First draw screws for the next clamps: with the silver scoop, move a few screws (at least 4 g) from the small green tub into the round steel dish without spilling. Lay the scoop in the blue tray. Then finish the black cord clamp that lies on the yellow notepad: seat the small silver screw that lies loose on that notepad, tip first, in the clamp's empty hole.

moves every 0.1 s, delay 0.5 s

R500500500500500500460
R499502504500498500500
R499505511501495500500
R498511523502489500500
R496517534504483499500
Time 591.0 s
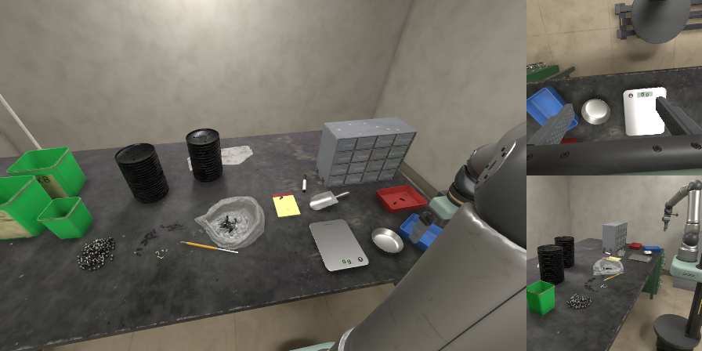C540 R610622332500600500401500483110e552527273

R494522544505479499500
R492525552505475499500
R493528556506473499500
R492528557506472500500
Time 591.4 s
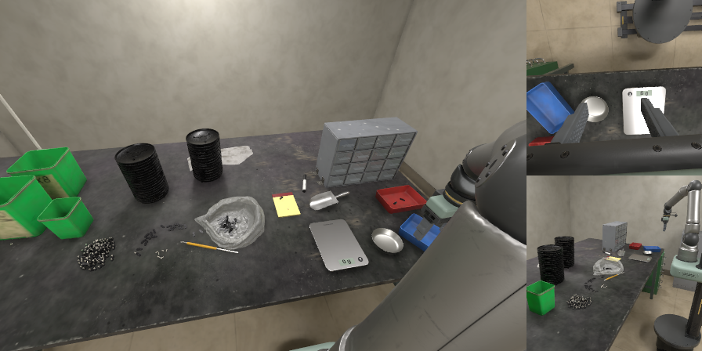C540 R609625339500600502404501471070e554528275

R492527557506472500500
R492528558506472499500
R492528557507472499500
R492528557507472499500
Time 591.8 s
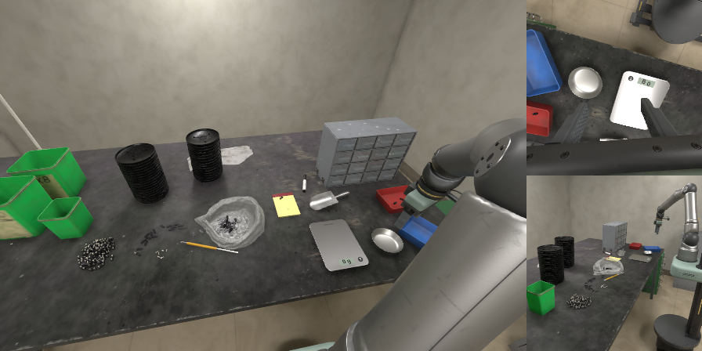C540 R606637362499599510422505437070e565534286

R492528557506472499500
R491528557506472499500
R491527557507472499500
R492527557507472499500
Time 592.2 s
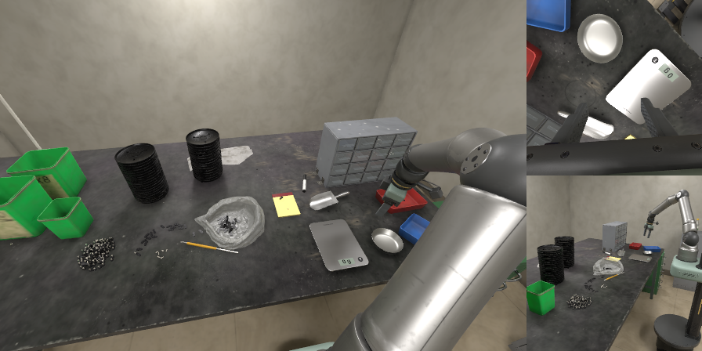C540 R603649387493598517456512411070e578546301

R493529554506473499500
R493530550506476499500
R494529541505480500500
R496528529504485500500
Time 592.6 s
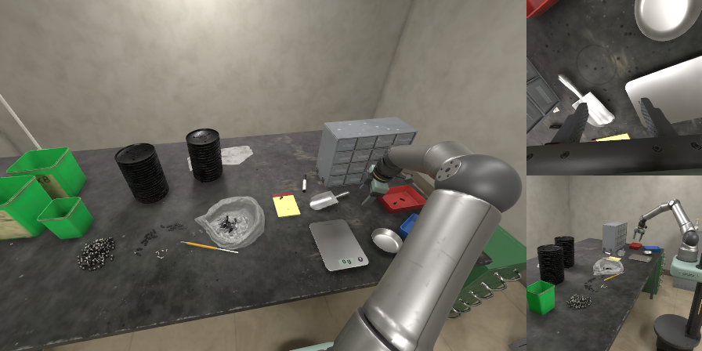C540 R598661412486597521497521402070e586566317

R498523517503491499500
R499516508
R500508503
R501504500500500500500
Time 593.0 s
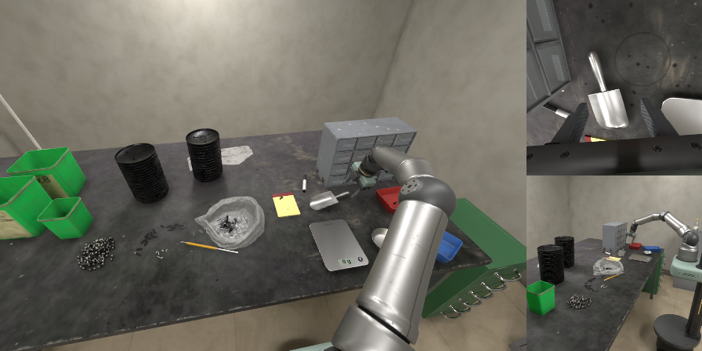C540 R596673431479595522528527408070e586592333

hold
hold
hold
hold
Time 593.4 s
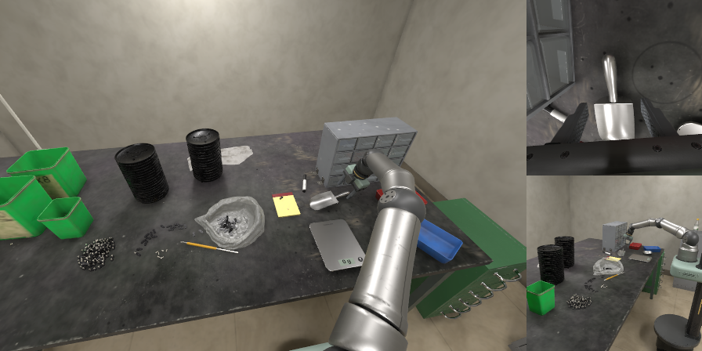C540 R595680435478595523535529411070e584603338

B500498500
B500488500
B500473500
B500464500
